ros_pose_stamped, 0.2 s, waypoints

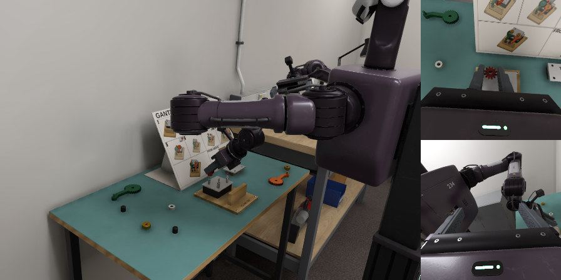R 361 -94 378, -43 90 -7, 87 39 -31, 110. L 479 148 105, 68 11 -73, 17 -99 0, 26. Base. Camera -265 914 604, 66 -67 -35, -69 -72 6
right_pose: {position: {x: 0.3612, y: -0.0935, z: 0.3778}, orientation: {x: -0.483, y: -0.549, z: -0.267, w: 0.628}}
right_gripper: {position: 0.1100}
left_pose: {position: {x: 0.4786, y: 0.1481, z: 0.1052}, orientation: {x: -0.926, y: -0.077, z: -0.369, w: 0.031}}
left_gripper: {position: 0.0257}
base: {forward: 0.0000, left: 0.0000, turn_left: 0.000}

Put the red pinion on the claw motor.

right_pose: {position: {x: 0.3611, y: -0.0936, z: 0.3778}, orientation: {x: -0.483, y: -0.549, z: -0.268, w: 0.627}}
left_pose: {position: {x: 0.4773, y: 0.1504, z: 0.1013}, orientation: {x: -0.924, y: -0.077, z: -0.372, w: 0.032}}
left_gripper: {position: 0.0134}
